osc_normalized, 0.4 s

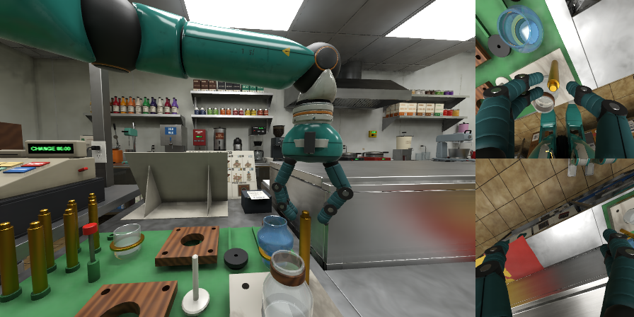R 377 -321 360, 0 0 -100, 0 100 0, 126, tips 0 -75 146, 12 74 147, -12 74 147. L 484 4 173, 0 2 -100, -12 -99 -2, 31, tips 0 25 145, 12 -23 147, -12 -23 147. Base. Head 19 4. Camera 195 30 282, 94 33 -7, 33 -95 0

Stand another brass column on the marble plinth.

[0.000, 0.000, 0.000, 0.000, 0.000, 0.000, -1.00, 0.000, 0.000, 0.000, 0.000, 0.000, 0.000, 0.000, 0.000, 0.000, -0.003, 0.205, 0.282, -0.003, 0.003, 0.045, 0.45, 0.000, 0.000, 0.000, 0.000, 0.000, 0.000, 0.000, 0.000, 0.000, 0.000, 0.000, 0.000, 0.000, 0.000]
